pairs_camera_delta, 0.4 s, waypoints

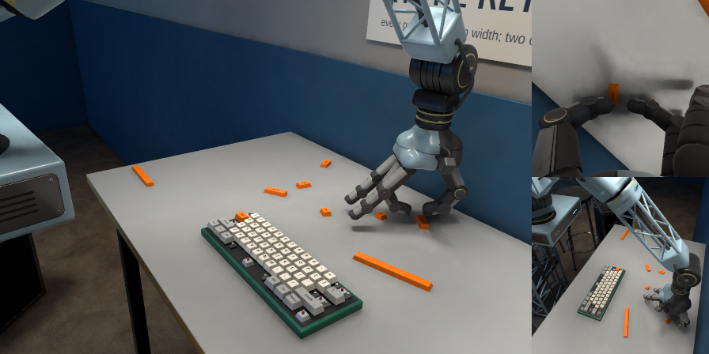R 290 68 844, -1 91 42, -100 -3 4, 20, tips 0 -22 158, 30 122 159, 0 21 160, -30 122 159. Camera 437, 1 -91 -42

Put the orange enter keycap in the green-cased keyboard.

position x=+10 y=+2 z=-5 grip=+1 thumb thumb_x=+0 thumb_y=+0 thumb_z=+0 index index_x=+0 index_y=+4 index_z=-4 middle middle_x=+0 middle_y=+0 middle_z=+0 ring ring_x=+0 ring_y=+4 ring_z=-4
